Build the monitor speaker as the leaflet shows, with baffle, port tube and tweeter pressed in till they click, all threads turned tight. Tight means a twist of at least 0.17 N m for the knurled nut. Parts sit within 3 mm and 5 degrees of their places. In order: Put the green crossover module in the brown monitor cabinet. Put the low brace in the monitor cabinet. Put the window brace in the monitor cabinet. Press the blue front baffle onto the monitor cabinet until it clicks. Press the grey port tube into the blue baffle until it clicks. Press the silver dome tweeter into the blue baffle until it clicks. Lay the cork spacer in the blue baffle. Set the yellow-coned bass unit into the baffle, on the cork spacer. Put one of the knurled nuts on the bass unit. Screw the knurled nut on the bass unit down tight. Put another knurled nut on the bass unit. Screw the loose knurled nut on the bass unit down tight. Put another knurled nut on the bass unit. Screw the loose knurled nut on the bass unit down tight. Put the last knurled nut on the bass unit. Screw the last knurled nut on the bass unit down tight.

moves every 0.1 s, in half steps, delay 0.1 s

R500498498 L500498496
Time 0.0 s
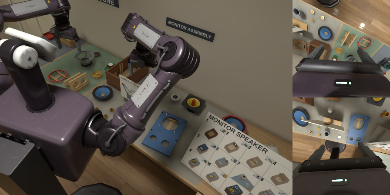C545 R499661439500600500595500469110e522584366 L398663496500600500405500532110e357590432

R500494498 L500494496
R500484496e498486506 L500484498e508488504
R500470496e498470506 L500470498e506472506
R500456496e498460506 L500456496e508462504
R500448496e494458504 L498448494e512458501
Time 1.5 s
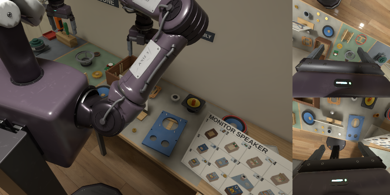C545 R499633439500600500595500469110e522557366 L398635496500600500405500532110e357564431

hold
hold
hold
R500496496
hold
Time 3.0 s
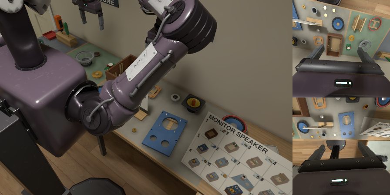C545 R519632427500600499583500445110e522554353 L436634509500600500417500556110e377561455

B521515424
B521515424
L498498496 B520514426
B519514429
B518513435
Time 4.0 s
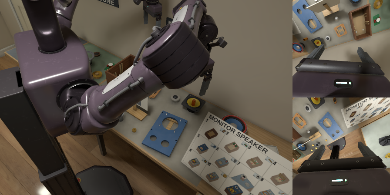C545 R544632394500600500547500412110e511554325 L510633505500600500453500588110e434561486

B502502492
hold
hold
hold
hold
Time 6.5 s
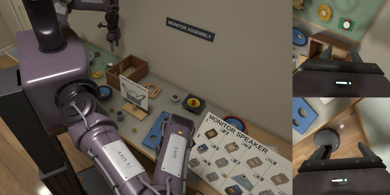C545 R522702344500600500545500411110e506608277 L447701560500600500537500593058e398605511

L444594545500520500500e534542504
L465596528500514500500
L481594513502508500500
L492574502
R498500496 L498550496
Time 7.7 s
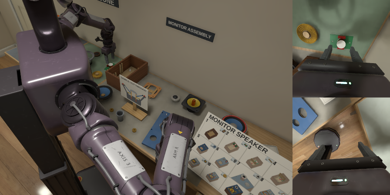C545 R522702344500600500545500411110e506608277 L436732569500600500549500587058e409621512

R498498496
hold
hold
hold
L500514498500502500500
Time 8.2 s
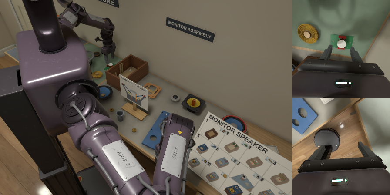C545 R522702344500600500545500411110e506608277 L436732569500600500549500587058e408620512

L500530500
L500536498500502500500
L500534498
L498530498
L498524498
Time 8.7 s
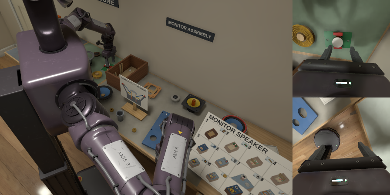C545 R522702344500600500545500411110e506608277 L436741569500600500551500586058e413626511

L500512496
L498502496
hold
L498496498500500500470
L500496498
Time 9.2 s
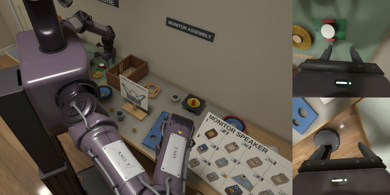C545 R522702344500600500545500411110e506608277 L436743569500600500551500586058e415629510

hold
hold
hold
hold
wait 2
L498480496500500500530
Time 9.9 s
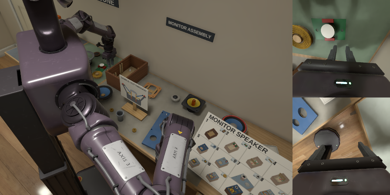C545 R522702344500600500545500411110e506608277 L436743569500600500551500586028e415629510

L496462496
L480452495500498500500
R498500496 L462452492500496500500
L444466490500492500500
L437484489500492500500
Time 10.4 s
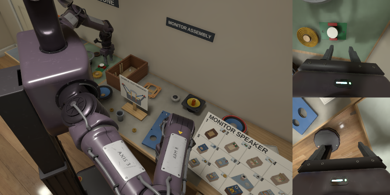C545 R522702344500600500545500411110e506608277 L432734569500600500549500587057e406621511

L446494490500494500500
L462496494500496500500
L482496495
L494498496500498500500
hold
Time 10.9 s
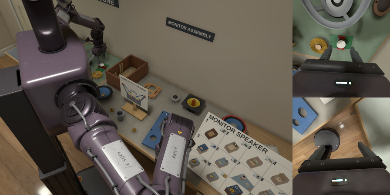C545 R522702344500600500545500411110e506608277 L420732568500600500545500589058e396618511

hold
L498512496
L498528496
L500534498
L500534498500498500500
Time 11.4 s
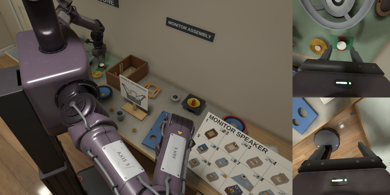C545 R522702344500600500545500411110e506608277 L420736567500600500544500590058e398620511

L502530496
L500524498
L498512498
hold
L500498498
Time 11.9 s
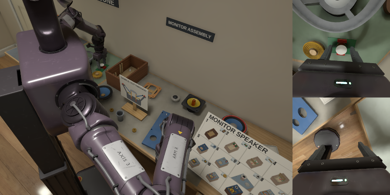C545 R522702344500600500545500411110e506608277 L420743567500600499543501590058e402625510

L500498498502500500470
hold
hold
hold
hold
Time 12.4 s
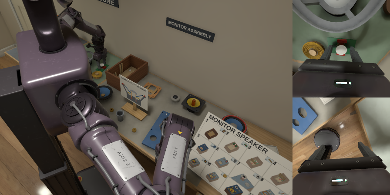C545 R522702344500600500545500411110e506608277 L420743567500600500543500590050e402625510

hold
hold
hold
L498498498500500500494
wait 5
L500472496
L500442496e478458505
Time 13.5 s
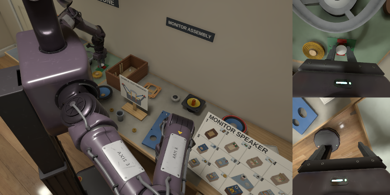C545 R522702344500600500545500411110e506608277 L420743567500600500544500590033e402625510

L498412498
L502390496500498500500
L520380491498488500500
L543388484498472500500
L579422474500450500500
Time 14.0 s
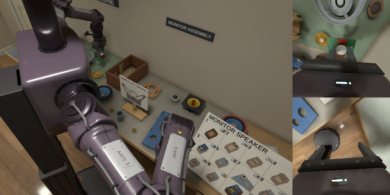C545 R522702344500600500545500411110e506608277 L423716567500600500537500593033e390613509

L611460469500432500500
L627484466500424500500
L627496464500420500500
L624498462500420500500
L620496463500422498500e588504506
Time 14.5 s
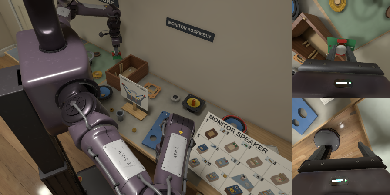C545 R523702344500600500545500411110e506608277 L454709558499600500471500596033e401612512

L615496465500424498500
L603498469500432498500
L571512477500454500500
L539520486500474500500
L514514493500488498500
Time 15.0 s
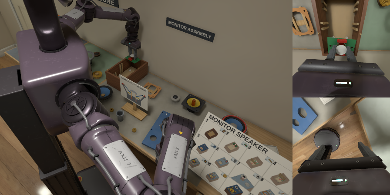C545 R523702344500600500545500411110e506608277 L480711550499600500423500564033e422615511

hold
hold
hold
L498520498500498500500
L498548498500496502500
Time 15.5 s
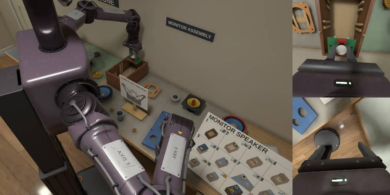C545 R522702344500600500545500411110e506608277 L481713550501600500421501562033e424616511

L496568498
L496574498
L496564496
L496546496
L498522498
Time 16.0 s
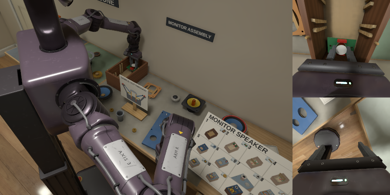C545 R522702344500600500545500411110e506608277 L481731550499600499420500560033e431625508

hold
L498496498
hold
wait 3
L496496496
hold
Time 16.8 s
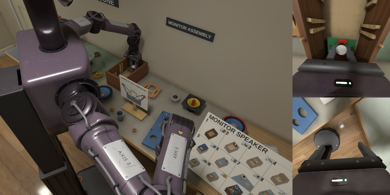C545 R522702344500600500545500411110e506608277 L481733550500600500420500560033e432627507

hold
hold
L498500498
L500506498500498500500
L500508496
L498508496
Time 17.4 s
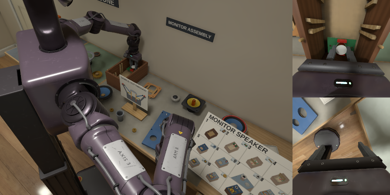C545 R522702344500600500545500411110e506608277 L481734550500600500420500560033e433628506

L498508498
L498508498
L498508498
L498508496
L498508496
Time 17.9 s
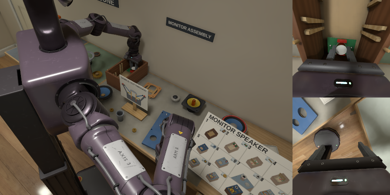C545 R522702344500600500545500411110e506608277 L481737550500600500420500560033e434630505

L498508498
L498506498
L498502498502500500500
hold
hold
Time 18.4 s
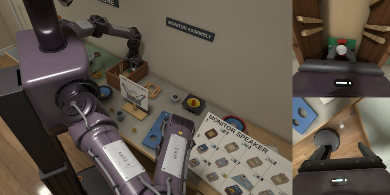C545 R522702344500600500545500411110e506608277 L481739550500600500420500560033e436631504

L496500498
L496498498500500500515
hold
hold
hold
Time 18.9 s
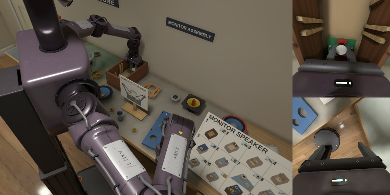C545 R522702344500600500545500411110e506608277 L481739550500600500420500560033e435631504

hold
hold
hold
hold
L498472496
L498444496e477462519
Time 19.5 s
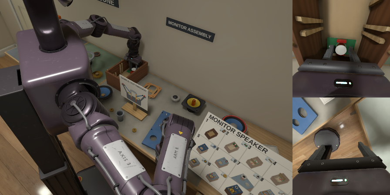C545 R522702344500600500545500411110e506608277 L481739550500600500420500560048e435631504

L498416498e471446521
L494394496500500500482
L478384491
L455392484
L421426475500502500500
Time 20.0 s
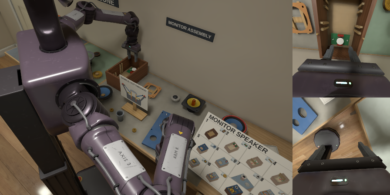C545 R522702344500600500545500411110e506608277 L478712549500600500420500560045e422617511

L393460469
L378486465498502500500
L374498464
L374500462500502502500
L378498461500504500500
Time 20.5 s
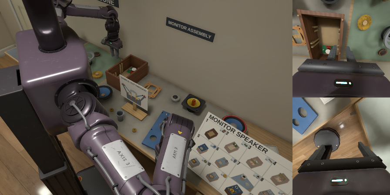C545 R522702344500600500545500411110e506608277 L447705541500600500421500561030e389611509

L378498461498504500500e400492448
Re504504502 L376500461e405496438
L376500463500502500500e413494432
L376498463500502500500e419488424
L376500463500502500500e426484419
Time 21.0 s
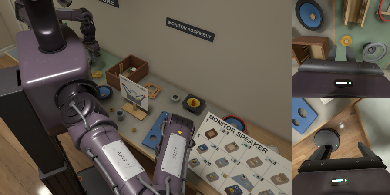C545 R522702344500600500545500411110e506608277 L413705532500600500423500563030e360609493

L378502463500504500500e438482419
L382514465e450484422
L390532467500502502500e465490437
L423560475e483504469
L455584486
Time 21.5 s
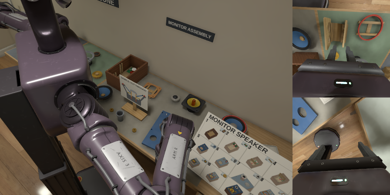C545 R522702344500600500545500411110e507608277 L382710523500600500424500565030e344605472

L480578497
L496552500500500500500
L500524498
L498504496
hold
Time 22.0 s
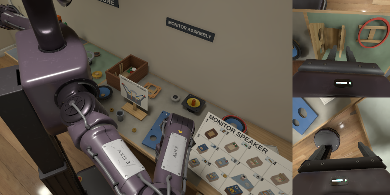C545 R522702344500600500545500411110e507607277 L378725522500600500424500565030e345608475

hold
hold
L500500500
L500508500
L500524500
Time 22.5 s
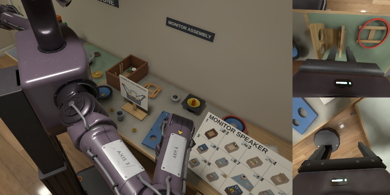C545 R522702344500600500545500411110e507607277 L378726522500600500424500565030e345608475

L500532500500502500500
L500534500e511520516
L500532500
L498530498
L498522498
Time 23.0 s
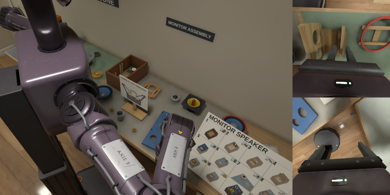C545 R522702344500600500545500411110e507607277 L378735522500600500425500566030e348612478

hold
hold
L500498498500500500470
hold
hold
L498498498
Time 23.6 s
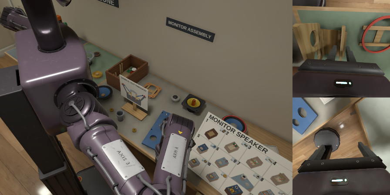C545 R522702344500600500545500411110e507607277 L378737522500600500425500566026e349613480

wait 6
L500500498
hold
hold
L502478498
L500452498
L498424498
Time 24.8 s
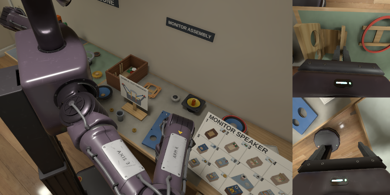C545 R522702344500600500545500411110e507607277 L378735522500600500425500566008e348612479

L502402498e478468459
L516392497500510500500e482472465
L538396498500522500500
L572426499500538500500
L602458501500552500500
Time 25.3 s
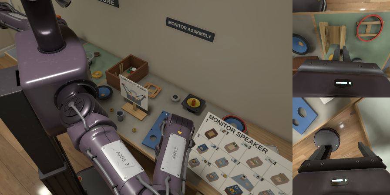C545 R522702344500600500545500411110e507608277 L382710522500600501430500572008e343604471

L618484505498560500500
L622496505498564500500e552518578
L620500503500564500500
L618498501502562498500
L618498499500562498500
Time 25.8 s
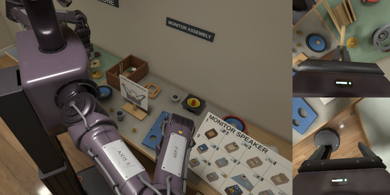C545 R523702344500600500545500411110e507608277 L414704523500600500479500598008e356606489

L618498501500562500500
L620498501500562500500
L618498501502562500500
L608502501502556500500
L590508502500548498500
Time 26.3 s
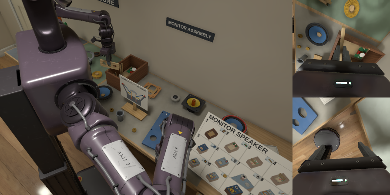C545 R522702344500600500545500411110e506608277 L447704523500600500539500592008e380611506

L556522500500530498500
L524530499502512500500e536504510
L504520498502504500500
hold
L496500498
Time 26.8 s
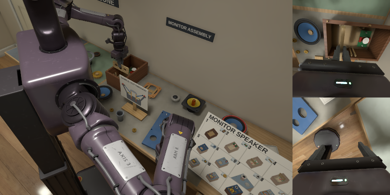C545 R522702344500600500545500411110e506608277 L461710524500600500561500580008e394613510

hold
hold
hold
L498510498
L498522498498500500500
L498532500
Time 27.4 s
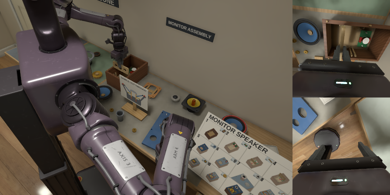C545 R522702344500600500545500411110e506608277 L461711524500600500561500580008e394614510

L498536500
L498538498
L498538498
L498538498
L498538498
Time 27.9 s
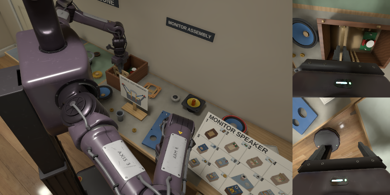C545 R522702344500600500545500411110e506608277 L461722524500600499561501580008e398616511

L498538498
L498536498
L500534498
L498532498
L498522498
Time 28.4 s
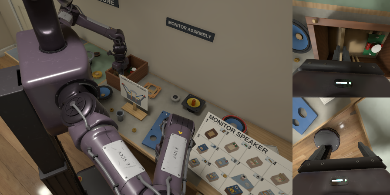C545 R522702344500600500545500411110e506608277 L461732524500600499561501580008e402620511

L498512498
L498504500
L498502500
hold
hold
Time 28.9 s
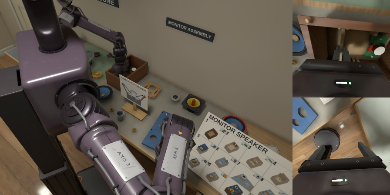C545 R522702344500600500545500411110e506608277 L461736524500600500560500580008e403622511

L498500500500500500516
L498498498
hold
hold
hold
hold
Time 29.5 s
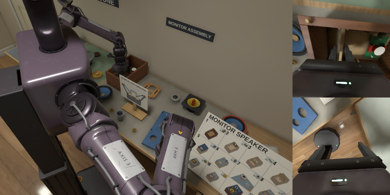C545 R522702344500600500545500411110e506608277 L461736524500600499560501580024e403622511

hold
hold
L500474500
L498444498
L494414494500496498500
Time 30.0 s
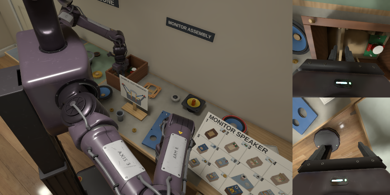C545 R522702344500600500545500411110e506608277 L461732524500600500560500580024e402621511

L483402483500488500512
L456418456500466500500
L427450431500442500500
L401476430500428500500
L385492445500422500500
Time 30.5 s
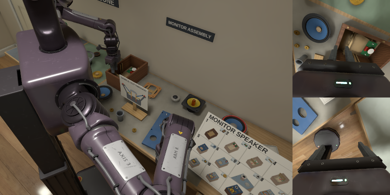C545 R522702344500600500545500411110e506608277 L449712513501600500532500595027e385613508

L377500469498422500500e403470444
L371502490498422500500e407472432
L372500498498424500500e410470422
L372500500498426500500e424470419
L378500501500430500500e438472421
